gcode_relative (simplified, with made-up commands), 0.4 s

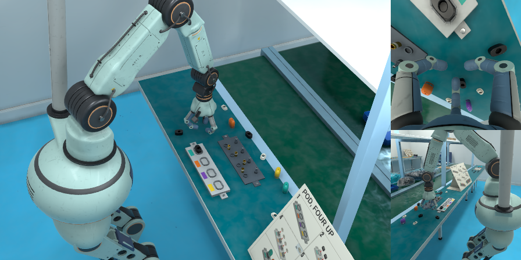R 392 111 39, 0 -1 -100, -28 96 -1, 36, tips 0 -26 132, 22 13 133, -22 13 133. Base. Camera -189 -1161 1348, 29 67 -69, 92 -39 1

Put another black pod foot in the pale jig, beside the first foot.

G91 G1 X34.8 Y55.6 Z-8.2 A0.4 B0.0 C-8.8 S36.0
